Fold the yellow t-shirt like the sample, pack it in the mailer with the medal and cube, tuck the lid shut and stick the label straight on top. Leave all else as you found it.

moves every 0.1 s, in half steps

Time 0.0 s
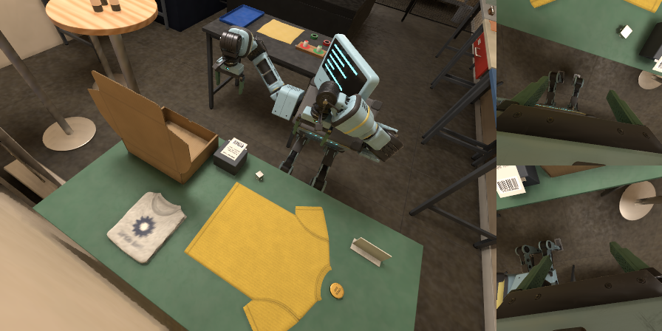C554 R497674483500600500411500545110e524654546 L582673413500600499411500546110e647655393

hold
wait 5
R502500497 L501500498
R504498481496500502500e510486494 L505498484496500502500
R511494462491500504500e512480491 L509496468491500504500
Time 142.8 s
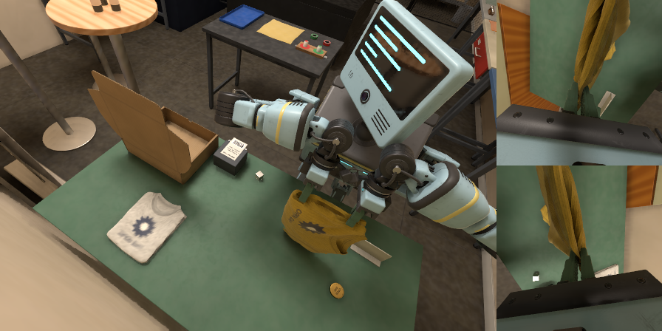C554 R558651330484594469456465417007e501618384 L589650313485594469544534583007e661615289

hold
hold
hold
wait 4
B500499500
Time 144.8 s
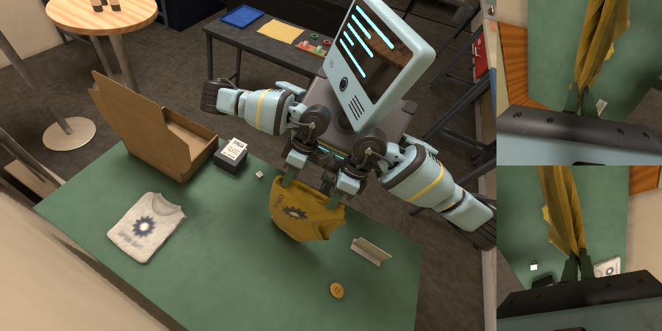C554 R546651342484594469456465417007e489618396 L577650325485594470544534583007e649615301

B494474500
B493472499
B493471499
B493470500
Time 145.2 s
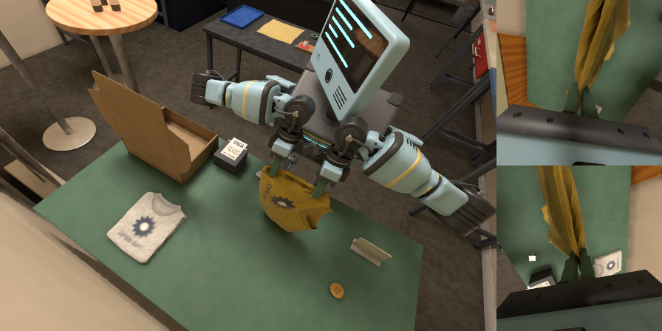C554 R535651352484594469456465417007e480618404 L567650335485594470544534583007e640615309

B492468500
B492467500
B492466500
B492465500
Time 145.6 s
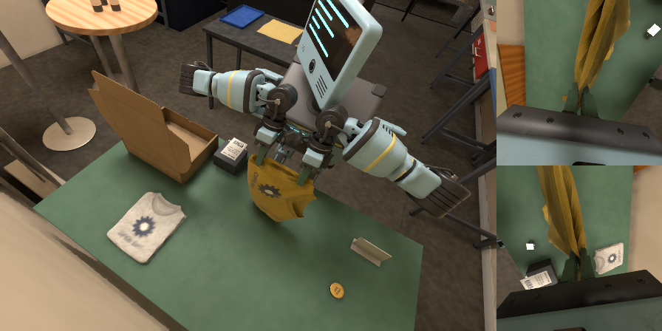C554 R526651361484594469456465417007e470618415 L557650344485594470544534583007e629615320

B491463500
B491462500
B491462500
B490461500
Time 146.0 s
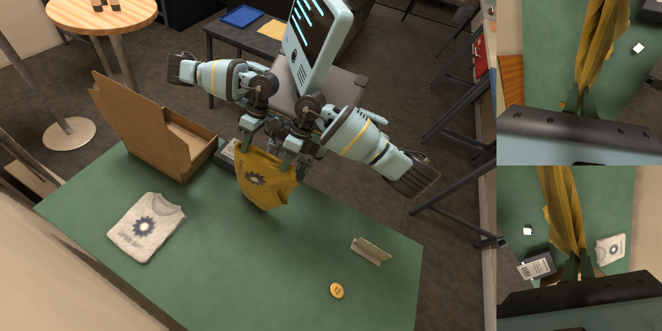C554 R512651374484594469456465417007e458618426 L544650357485594470544534583007e617615331

B490461499
B490460499
R500500500 B490460500
B490459500
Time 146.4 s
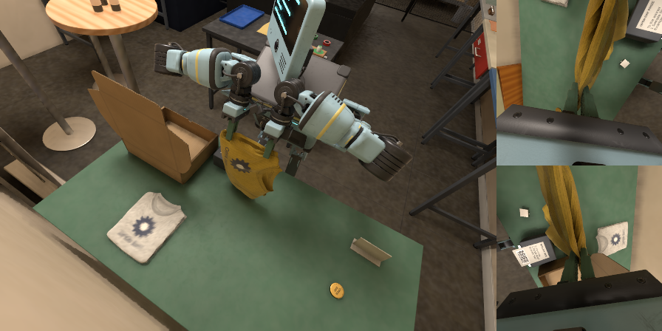C554 R500651387484594469456465417007e445618439 L531650370485594470544534583007e604615344

B491459500
B491460500
B490460500
B490460500
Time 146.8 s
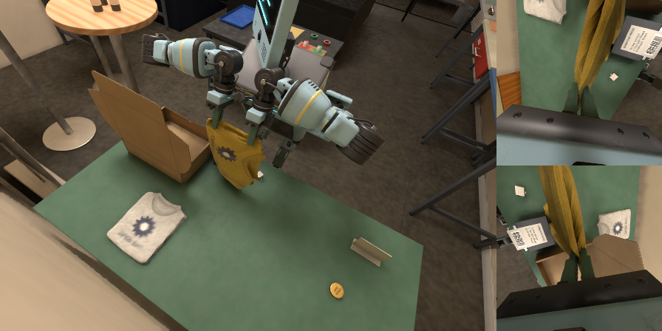C554 R487651399484594469456465417007e432618452 L518650382485594470544534583007e591615357

B490460500
B490460500
B491461499
B491462499
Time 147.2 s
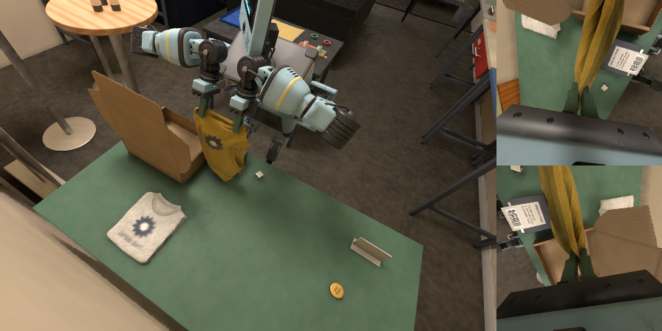C554 R475651410484594469456465417007e419618464 L507650393485594470544534583007e578615369

B491463500
B491464500
B491465500
B492466500
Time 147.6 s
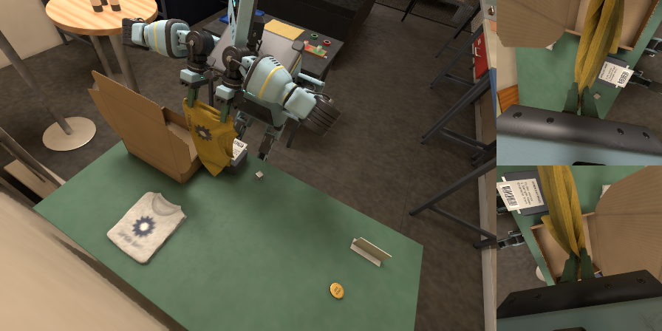C554 R462651423484594469456465417007e407618476 L493650406485594470544534583007e567615381

B492467500
B492468500
B493469500
B493471500
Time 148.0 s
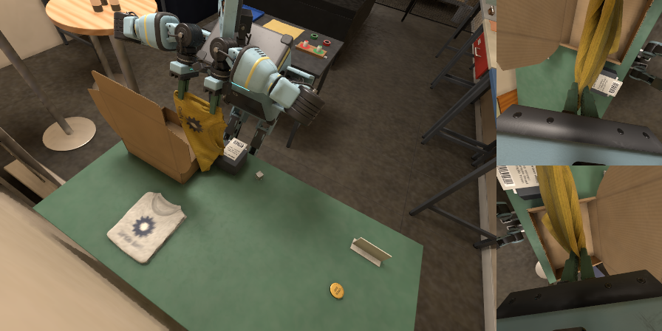C554 R452651433484594469456465417007e397618486 L483650416485594470544534583007e556615391

B493473500
B494474500
B494476500
B495477499
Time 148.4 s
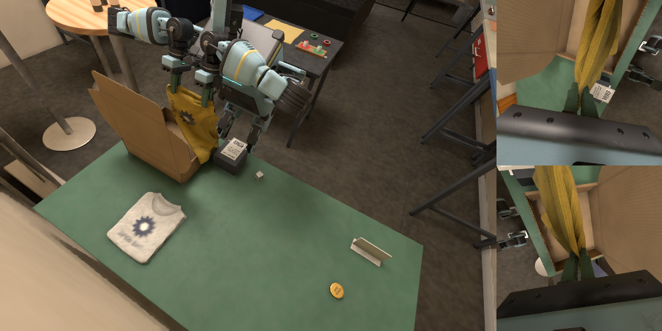C554 R444651441484594469456465417007e389618494 L475650424485594470544534583007e548615399

B495479499
B495481500
B496484500
B497486500
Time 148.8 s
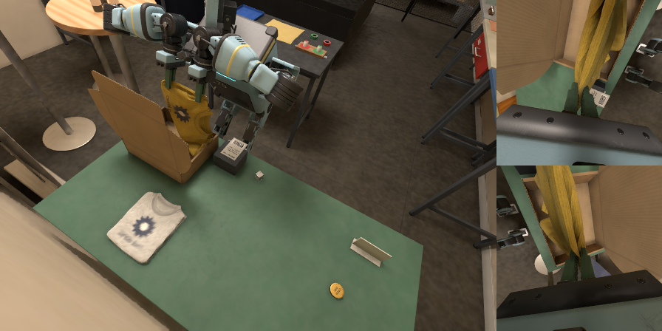C554 R438651447484594469455465417007e382618501 L469650430485594470545534583007e542615405

B497487500
B497489500
B498491500
B498493500
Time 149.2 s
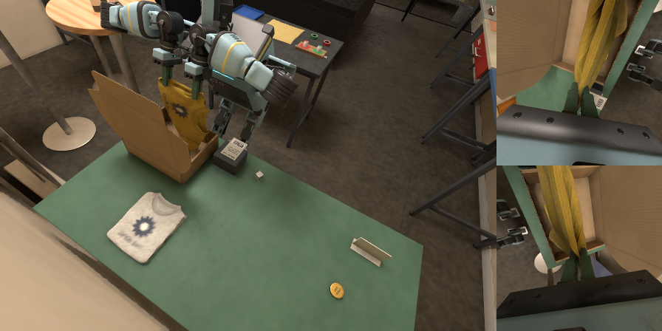C554 R435651450484594469456465417007e379618504 L466650433485594470545534583007e538615409

B499496500
B500498500
hold
hold
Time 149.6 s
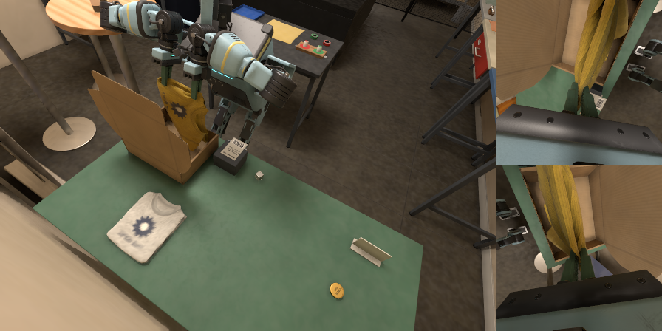C554 R434651451484594469456465417007e378618505 L465650434485594470545534583007e537615409

hold
hold
hold
hold
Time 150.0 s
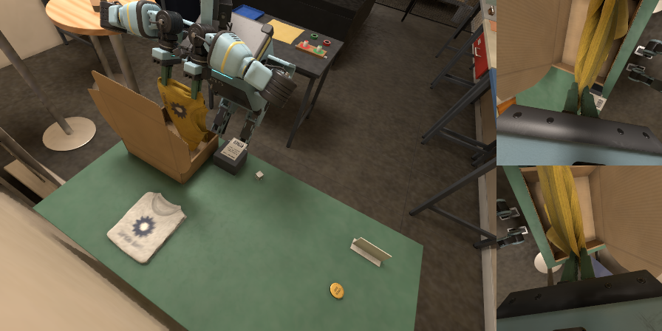C554 R434651451484594469456465417007e378618505 L465650434485594470545534583007e537615409

hold
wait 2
R495496497499502502500 L495496497501502503500
R489494496501504503500 L488494493501504503500
R485492494 L486492492
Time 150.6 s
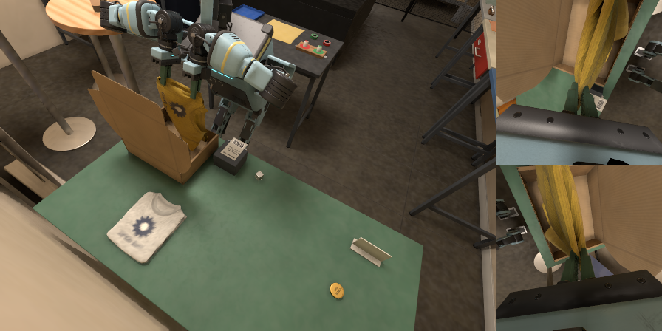C554 R433651450483594470455465418007e378618505 L464649433483594470545534582007e537615409

R483492493500502500500 L483492493499502502500
R482490494 L482490492
R482490494 L482492492
R483490493497500501500 L482492492497500501500
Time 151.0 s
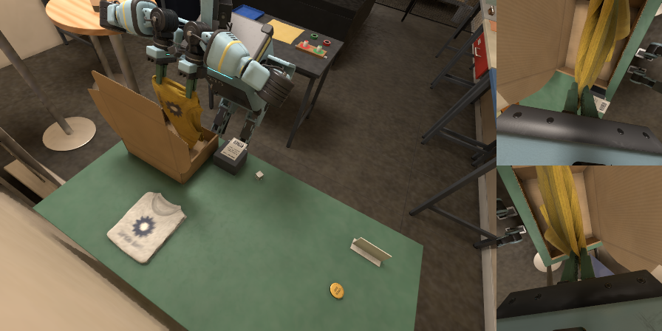C554 R429649449482594470454465418007e377618506 L460647431482594470546535582007e535615410

R483490490 L483490490497502501500
R480492491497502501500 L481490489497502501500
R480492491 L479492488
R479492488499502502500 L479494488497500501500
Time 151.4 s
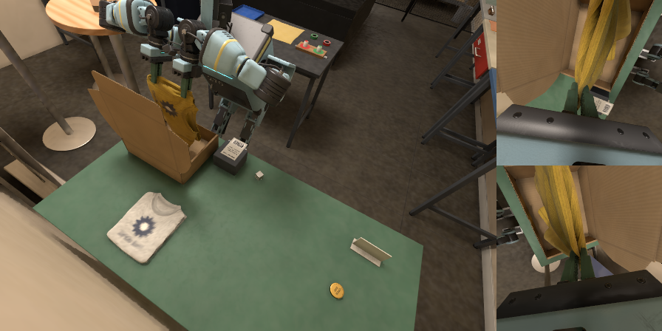C554 R426647447482593469454464419007e376619508 L457645429482593469546536581007e532614411

R479494488497502501500 L479494488496500502500
R479496488496500502500 L479496488496502502500
R479496488496500502500 L479496485496502502500
R478500487496500502500 L476498486495500501500
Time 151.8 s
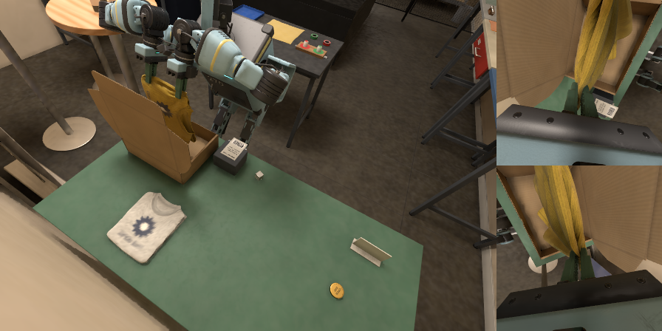C554 R421646444480592467454462420007e375619508 L452644426480592467547538580007e529614411

R475504488495502501500 L476502486494500503500
R473506487494502503500 L475506488494500503500
R469508489494500503500 L475506488494500503500
R468510491492500502500 L474506489491500504500e496498502
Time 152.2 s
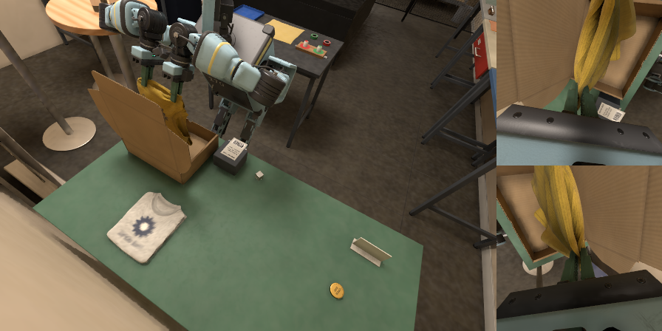C554 R419647440478591464455458421007e374621508 L449645422479591464546542579007e527615411

R466512491492502502500 L474510489491500504500
R463514492489502503500 L470510492491500504500
R462516494489502503500e489510510 L469512493491500504500
R486500512498500499500 L491494520499500497500 B500500500
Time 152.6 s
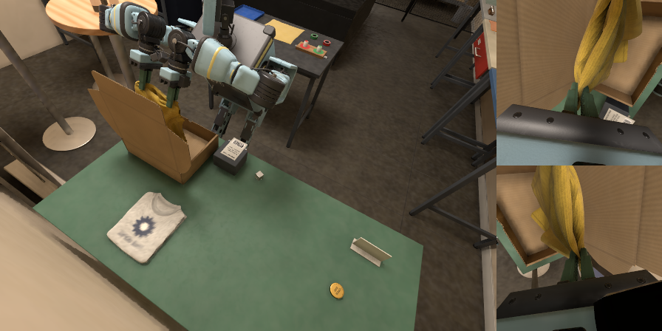C554 R417648436476589461456455422007e373622509 L445648416475588459543548576007e526616411

hold
hold
hold
hold
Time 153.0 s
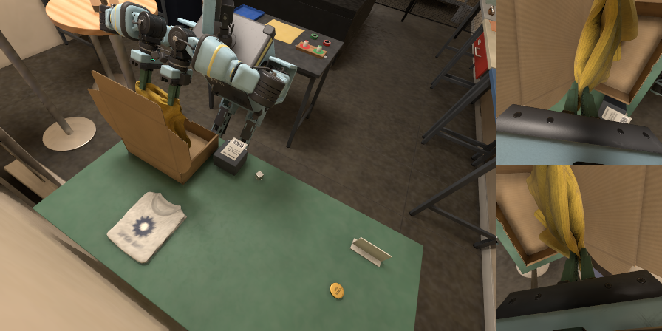C554 R417648436476589461457454422007e374622508 L446647419476589460544546577007e526616411

R490500506498500499500
R496500500
R496500495
R496502491
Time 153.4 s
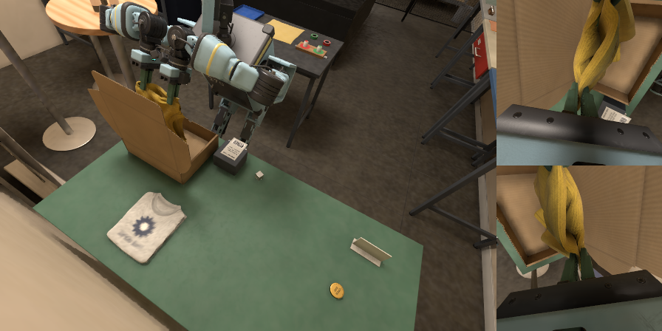C554 R418648436476589461457454422007e375622507 L446647420477589460545546577007e526616411

hold
hold
L500500500
hold
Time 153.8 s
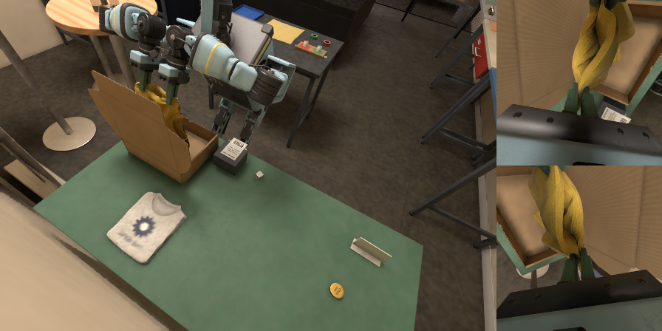C554 R418648435477589460457454422007e375622506 L445647420477589460545546577007e526616411

hold
hold
hold
hold
